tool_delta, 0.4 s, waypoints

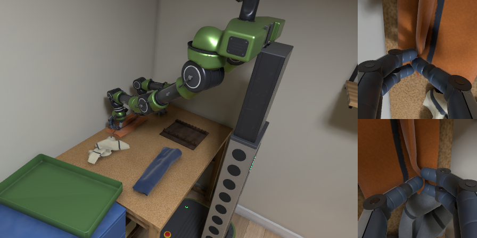R -183 900 1477, -29 94 17, -81 -34 47, 0, tips 0 -1 143, 12 13 145, -12 12 145. L -302 899 1271, -30 94 17, 81 35 -47, 0, tips 0 1 144, 12 -9 147, -12 -10 145. Base. Camera 939, 7 52 85, 99 -13 0

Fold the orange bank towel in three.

R500505505493500500500t500517489i500486494m500485494 L500495506507500500500t500481488i500520491m500514494 B500500500
